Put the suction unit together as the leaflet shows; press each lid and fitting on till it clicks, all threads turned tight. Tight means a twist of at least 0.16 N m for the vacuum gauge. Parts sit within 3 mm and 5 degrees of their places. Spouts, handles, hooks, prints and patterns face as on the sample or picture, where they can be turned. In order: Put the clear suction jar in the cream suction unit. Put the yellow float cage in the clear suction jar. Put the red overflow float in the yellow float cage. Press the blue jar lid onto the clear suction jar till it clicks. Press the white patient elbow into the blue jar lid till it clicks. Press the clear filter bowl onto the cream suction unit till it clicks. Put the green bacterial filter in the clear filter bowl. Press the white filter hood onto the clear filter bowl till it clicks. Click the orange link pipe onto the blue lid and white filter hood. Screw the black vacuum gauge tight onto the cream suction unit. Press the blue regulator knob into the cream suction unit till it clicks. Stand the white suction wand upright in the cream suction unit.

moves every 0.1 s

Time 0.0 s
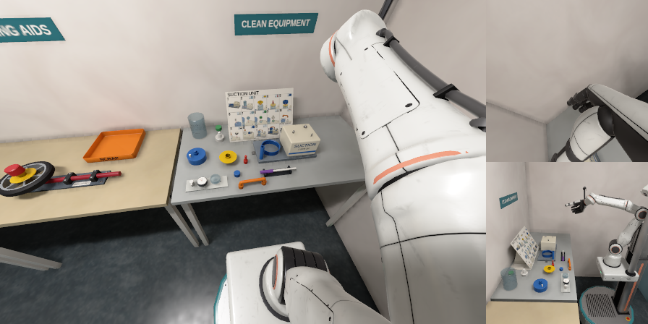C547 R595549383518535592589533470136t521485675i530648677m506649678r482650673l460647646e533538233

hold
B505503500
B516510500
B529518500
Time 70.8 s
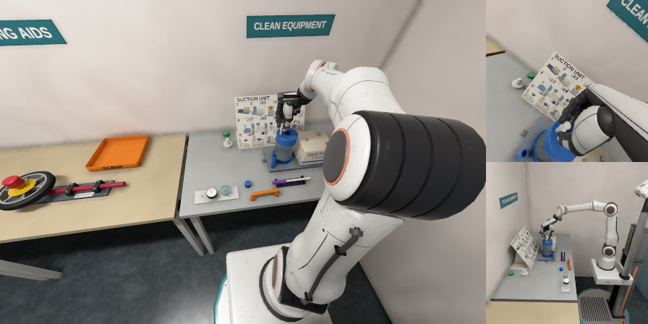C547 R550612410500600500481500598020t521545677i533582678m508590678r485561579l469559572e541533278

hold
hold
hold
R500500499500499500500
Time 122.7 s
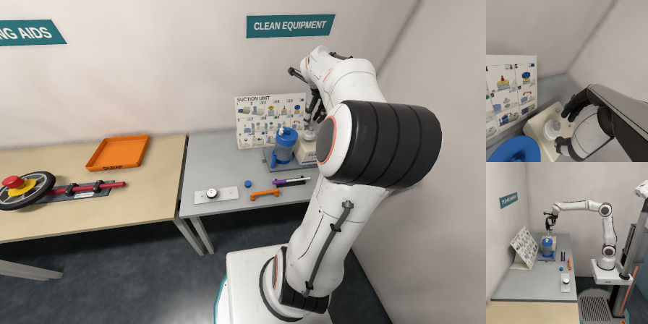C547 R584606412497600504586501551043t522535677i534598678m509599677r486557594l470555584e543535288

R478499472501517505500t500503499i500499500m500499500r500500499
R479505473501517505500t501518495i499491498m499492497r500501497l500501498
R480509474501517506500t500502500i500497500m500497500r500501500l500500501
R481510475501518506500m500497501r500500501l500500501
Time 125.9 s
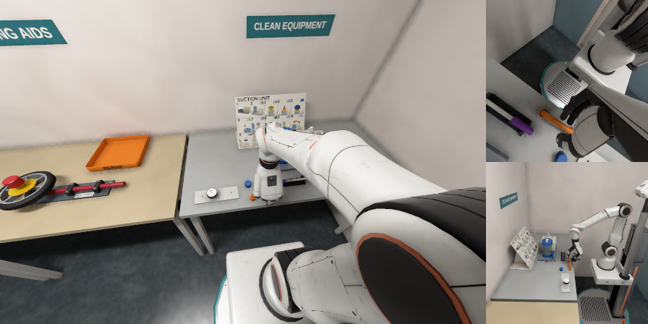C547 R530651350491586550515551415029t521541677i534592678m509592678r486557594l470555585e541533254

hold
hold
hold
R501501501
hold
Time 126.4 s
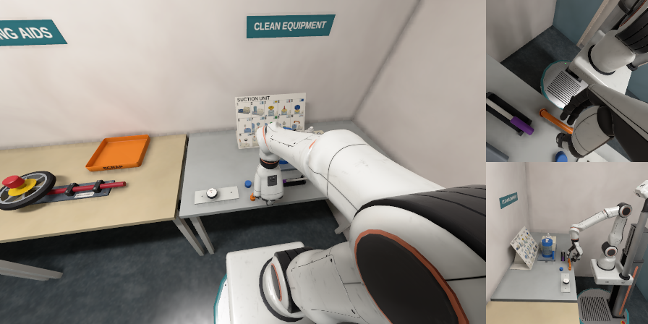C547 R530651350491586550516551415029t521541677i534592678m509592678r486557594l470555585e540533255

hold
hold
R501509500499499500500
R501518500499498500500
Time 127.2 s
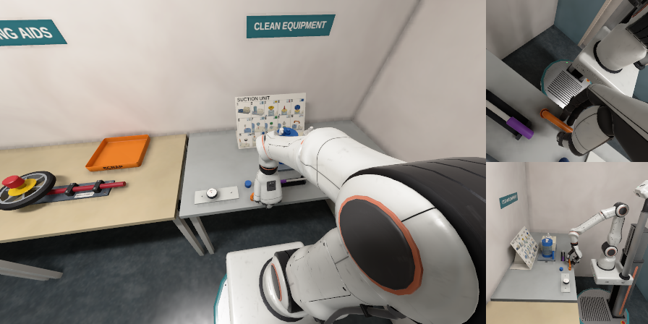C547 R530660351490587549517550415022t521546677i534588678m509589678r486557594l470555585e539532261

Rt500505500i500495500m500495500
Rt500505500i500495500m500495500
Rt500505500i500495500m500495500
Rt500502500i500494500m500495500
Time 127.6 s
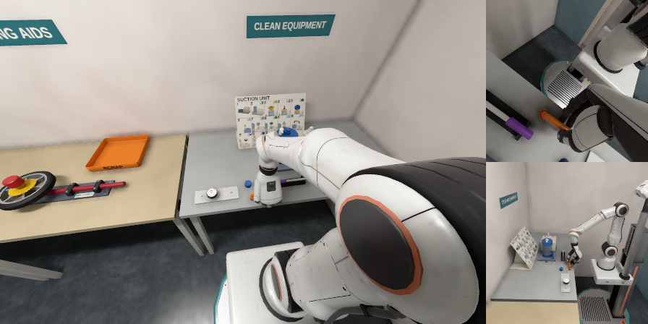C547 R530661351490587549517550415013t521549677i534584679m509584678r486557594l470555585e539532261

Rt501506498i499497499m500498499r500500499l500500499
Rt502518493i498492496m500493496r500500496l501501497
Rt503530489i497488495m499489494l501501496
Rt503531488i497486494m499487493r500500496l501501496
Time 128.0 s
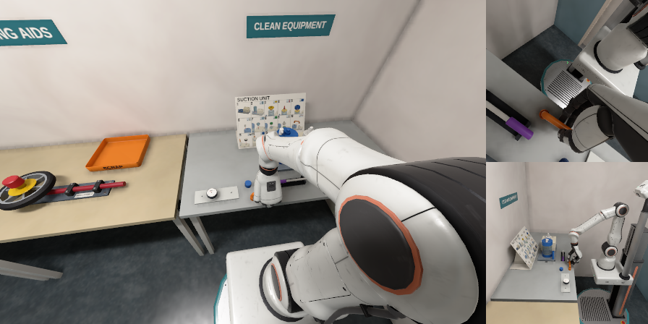C547 R530661351490587549517550415010t521552676i534583678m509583678r486557591l470556582e539532261

R501499500i497485495m499486494r500500496l501501496
R501492497500497500500r500500496
R502483493500494500500r500501496l500501497
R505475493500489500500r500501496l500501497
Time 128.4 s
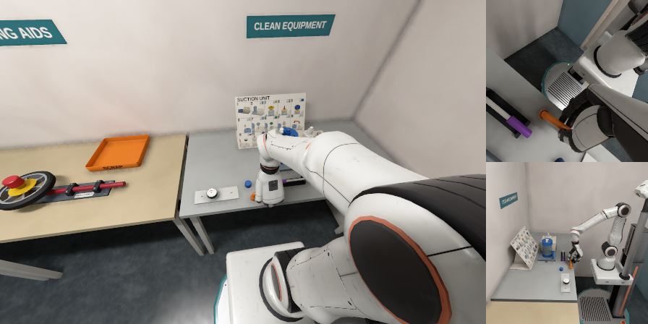C547 R531657349488587549521550416010t521552676i533583678m509583678r486557586l470557578e540533257

R509472496500484500500
R511472502500482500500r499501496l500501497
R512475506500482499500
R512477509500482499500r499501497l500501497
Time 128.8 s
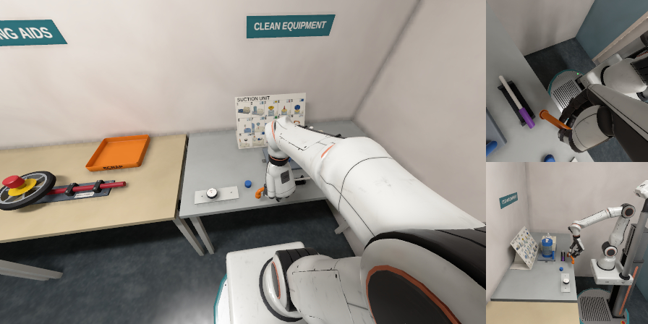C547 R535644349474586543544551426010t521552676i533583678m509583678r486559581l469559574e540534249

R512479511500482499500
R512480512500482499500m499486493r500502498
R512482513500482499500
R511483513500482500500
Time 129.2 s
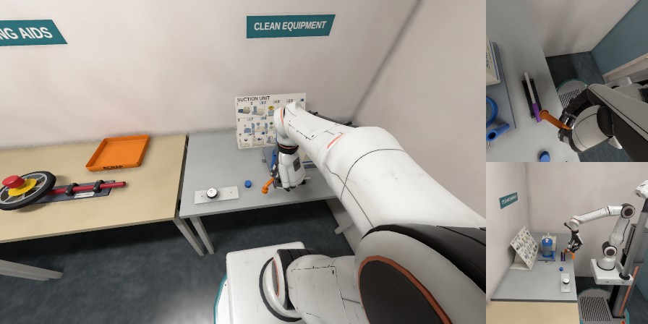C547 R539635354463587534563550441010t521552676i533583678m509583677r486560580l469559572e539534249

R511483513500481500500
R511484513500482499500
R511484514501482499500
R510485514501482500500
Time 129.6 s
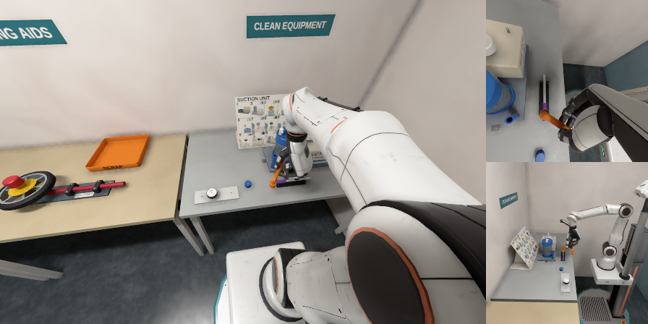C547 R543629359455587523577550461010t521552676i533583678m509583677r486560579l469559572e538533252

R510486514501482500500
R510486514500482499500
R510486514500482499500
R509487514501482500500
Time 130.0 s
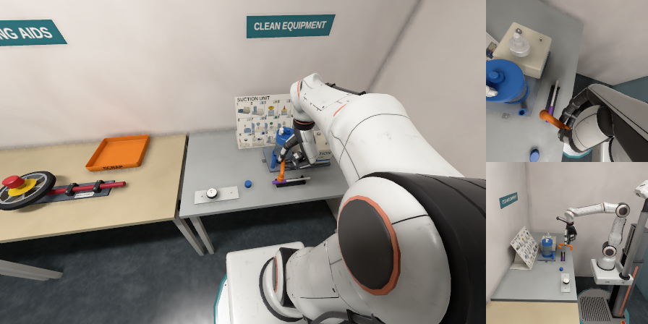C547 R547623364452587511585549480010t521552676i533583678m509583677r486560579l469559572e538532258

R509488514501482500500
R509487514501482500500
R509487514501482500500
R508488514501483500500
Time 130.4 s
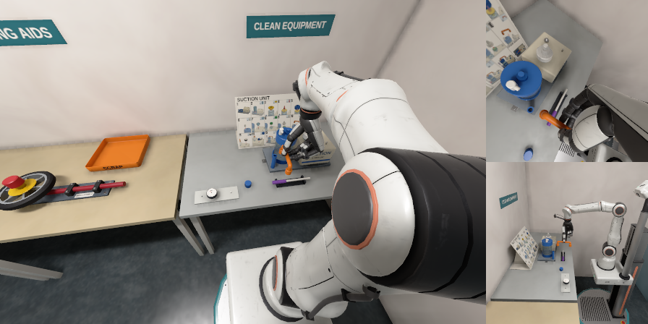C547 R551618369450587497587550504010t521552676i533583678m509583677r486560579l469559572e539532263

R508488515501482500500
R509488515501482500500
R509488515501482500500
R508489515501482500500
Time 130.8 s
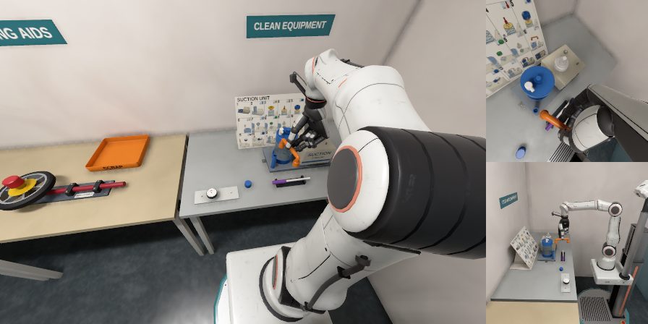C547 R555612376454587482581550531010t521552676i533583678m509583677r486560579l469559572e540532270

R508489515501482500500
R508489516501482500500
R508489516500483500500
R508490516500483500500
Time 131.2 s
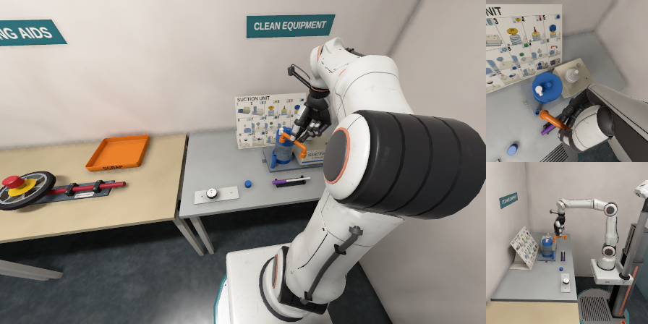C547 R559608383460587470570550551010t521552676i533583678m509583677r486560579l469559572e542533279

R508490516501482500500
R508490516501482500500
R508490516501482500500
R508491517501482500500
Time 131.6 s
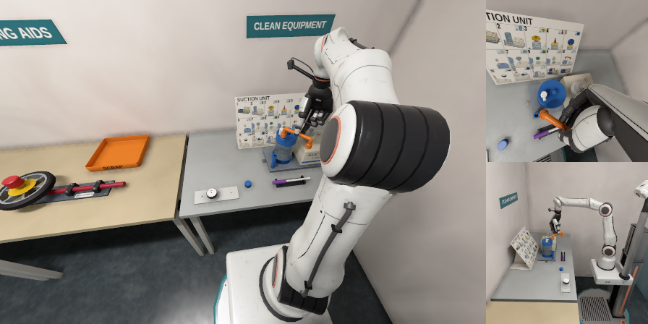C547 R563604389471587460553550569010t521552676i533583678m509583677r486560579l469559572e544535287

R508491518501482500500
R508491519500482501500
R508492519500482501500
R508494519501482500500
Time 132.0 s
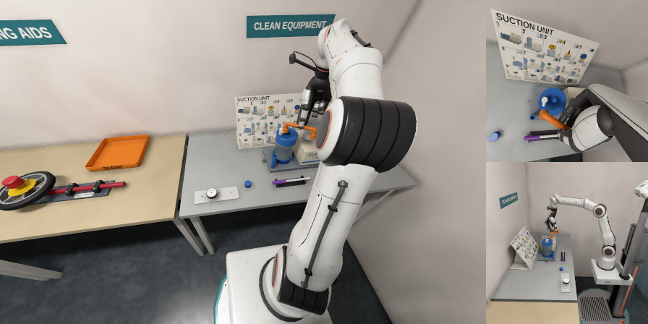C547 R567600398483587453532550581010t521552676i533583678m509583677r486560579l469559572e547539298

R508495520501482500500
R509496521500482500500
R509498523500482501500
R508502525501482501500
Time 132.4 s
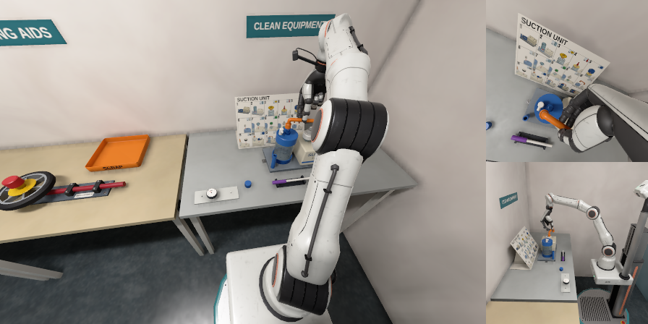C547 R571599408496587450508550586010t521552676i533583678m509583677r486560579l469559572e550546310

R508507525501483500500
R506512521500484500500
R503514517500487500500
R501509509501492500500
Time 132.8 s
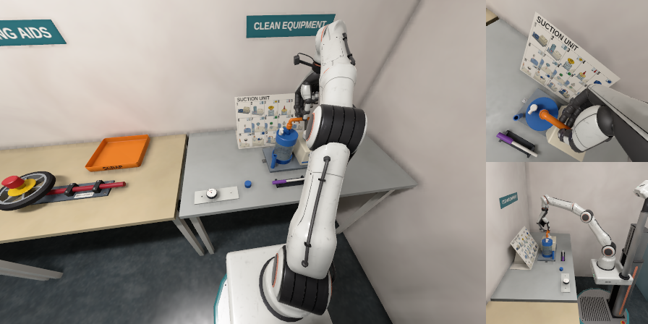C548 R573605417507587451489550586010t521552676i533583678m509583677r486560579l469559572e553555322

hold
hold
R500499499
hold
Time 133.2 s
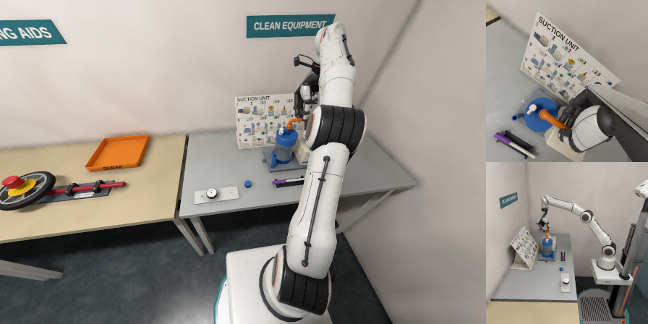C548 R574605417508587451488549586010t521552676i533583678m509583677r486560579l469559572e553555322

R499500498
R499500497500500501500
R499502497
R499504498t503528489r500501500
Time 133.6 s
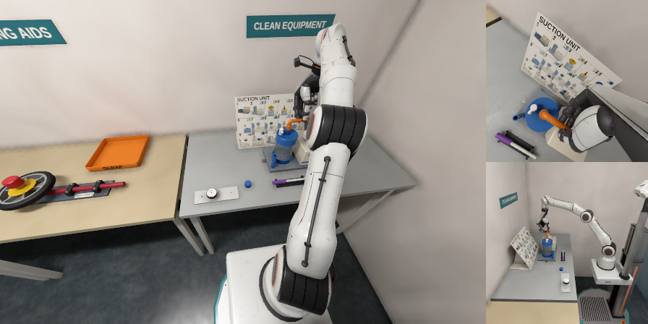C548 R573606416507587451488549586010t521552676i533583678m509583677r486560579l469559572e553555322

R499504499
R500504499
R500504499
R500503498
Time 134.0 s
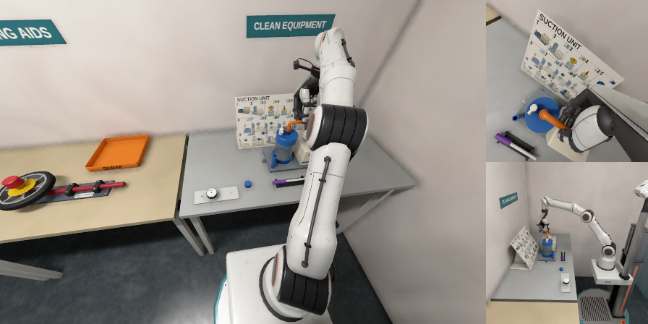C548 R573608416507587451488549586010t521552676i533582678m509583677r486561580l469559572e553554321

R500503498
R500504499
R500504499
R500504499
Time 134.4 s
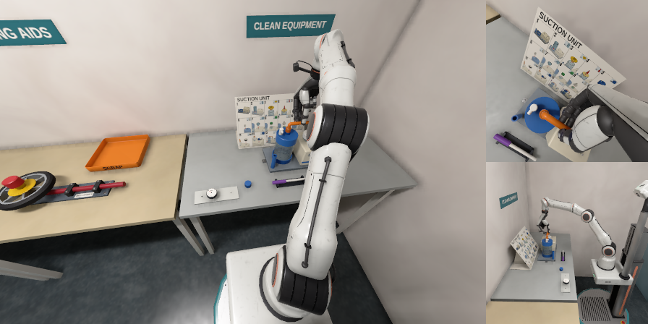C547 R573610416507587451488549586010t521552676i533582678m509583677r486561580l469559572e553554321

R500504499
R500499499
hold
hold
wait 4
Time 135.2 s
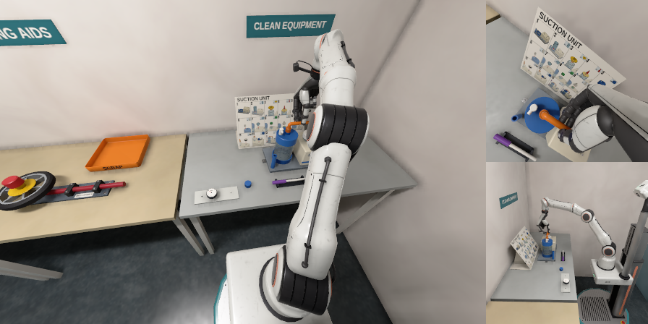C547 R573610416507587451488549586010t521551676i533582678m509582677r486561580l469559572e553554321

R500501499t505543480i496479491m498480490
R500504499t506546477i496477490m498478489
R500507499t506548477i496476490
R500510499t507548476
R500512499
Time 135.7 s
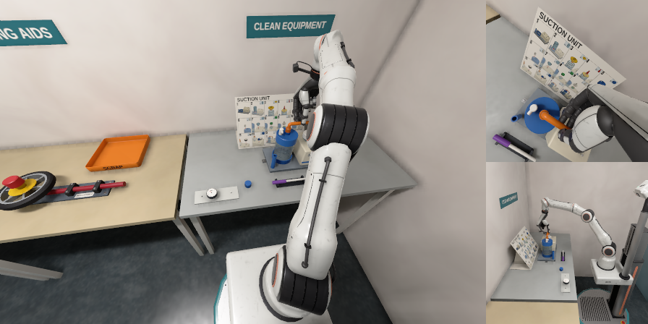C547 R573610417507587452488549586009t521551676i534581678m508581677r486561580l469559572e553554321

R500514498t507549475i495477490m500479489
hold
hold
R500506499
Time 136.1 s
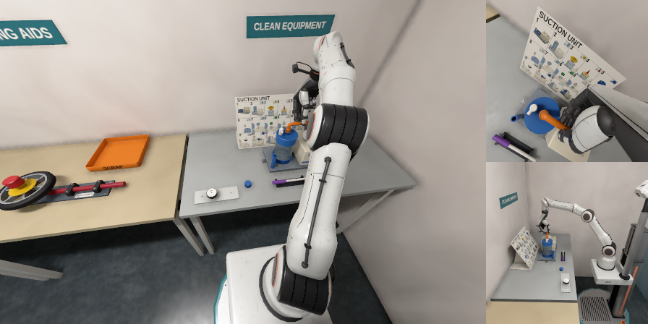C547 R573610417507587452488549587009t521551676i532580677m510581677r486561580l469559572e553554321

R500500499t505539484i498483493m498484492
R500499498t501514496i499494498m499494498
R500498498t500499500i499500500m499500500
Rt500498500i499501500m500501500
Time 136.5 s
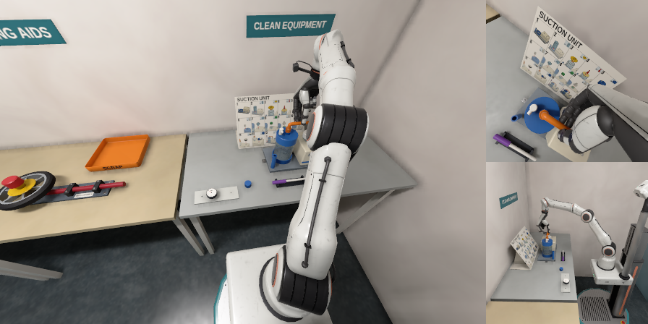C548 R573610416507587451488549586011t521550676i533582678m510582677r486561580l469559572e553554321

Rt500498499i500501499m500501499
Rt500498499i500501499m500501499
Rt500494500i500505500m500505500r500499502l500499502
Rt500495500i500506500m499506500r500498506
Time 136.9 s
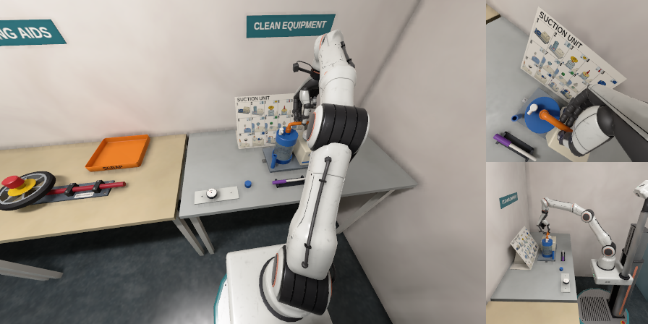C548 R573610416507587451488549586017t521546676i532585677m510585677r486561580l469559573e553554321

Rt500497501i501505501r500498505l501497507
Rm499502501r500498509l501499504
Rl501498507
Rt501501500i500499500r500499507l501499506
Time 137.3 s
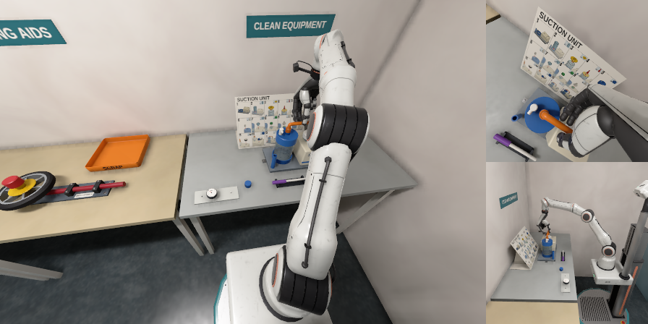C548 R573610416507587451488549586026t521543677i533590678m509590678r486558590l469557579e553554321

R499499498m500499500r500500503
Rr500500502
Rr500500501l500500501
R500499499
hold
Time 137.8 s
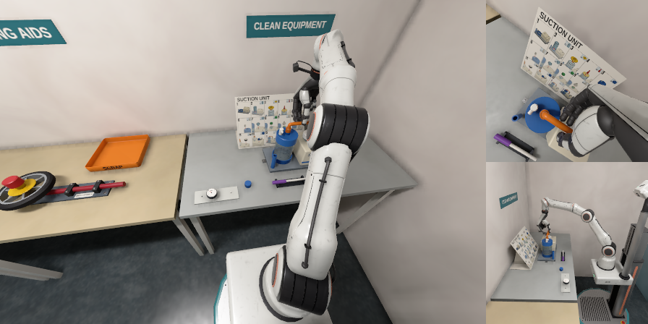C548 R573610416507587451488549586024t521544676i533589678m509589678r486557593l470555584e553554320

R500494499
R500484499
R498473498500499500500t500494500i500506500m500506500
R495465496501497501500t500489500i500511500m500511500
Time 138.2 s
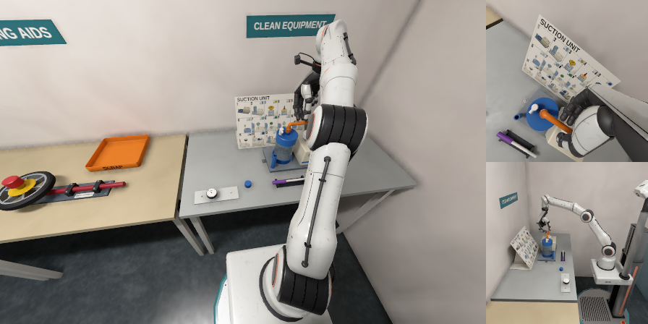C548 R573602416507587452487549586030t521541676i533592678m509592678r486557594l470555584e553554321

R484469489501494502500t500484500i500516500m500516500
R469482479502491503500t500485500i500515500m500515500
R457498473502488503500
R453507471503486504500
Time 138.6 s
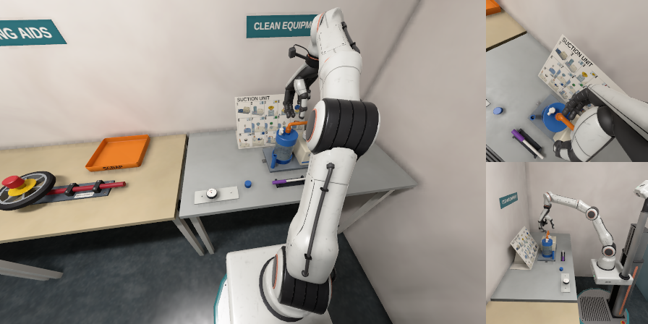C547 R559596407511589456472545585063t521525677i533609678m509609678r486557594l470555584e548547312

R454514471503485505500
R455517470504484506500
R457519471504483506500
R459519473504483506500
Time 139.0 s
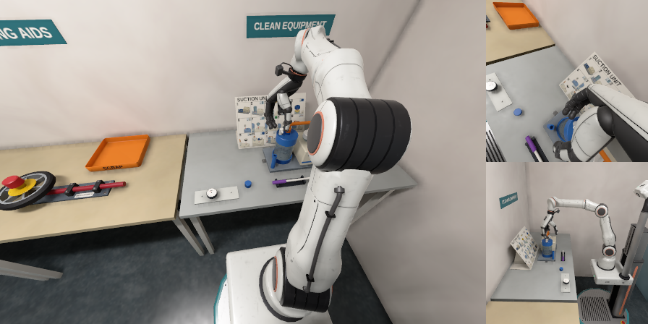C547 R540605396514592464448538577064t521524676i533609678m509609678r486557594l470555584e542538295

R460520474504482506500
R461520475504483506500
R462521475504483506500
R464520475504483506500
